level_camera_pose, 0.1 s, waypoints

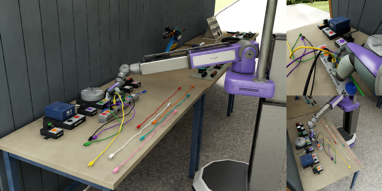R -167 741 1756, 24 77 -59, -97 14 -21, 0, tips 18 36 105, 20 59 104, 7 32 69, -8 29 63, -17 31 56. Base. Camera 805, 0 37 93, 100 -1 0
R458685689524577441403514479000t500500500i500500500m500500500r500500500l500500500 B500500500

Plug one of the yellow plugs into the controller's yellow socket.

R458685689523577441403513479000t501511493i501490495r500500499l501500501
